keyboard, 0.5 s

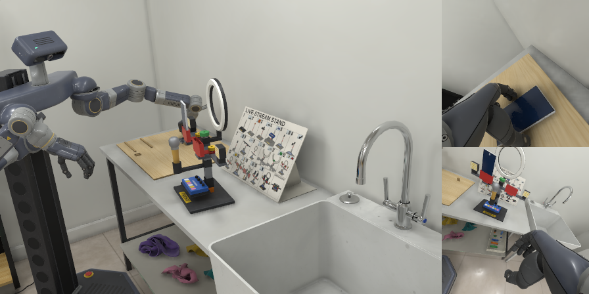R -497 556 1316, -3 98 17, 98 0 17, 40, tips 15 19 125, 21 75 125, 4 74 125, -13 75 121, -28 77 110. L -225 805 2296, 0 100 0, 57 0 -82, 84, tips 15 3 124, 24 -97 126, 6 -96 125, -10 -40 66, -22 -39 59. Base. Camera 828, -3 36 93, 100 8 0

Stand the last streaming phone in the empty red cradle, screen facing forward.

L> x18 thumb 0 -11 1 index 0 9 0 middle 0 8 0
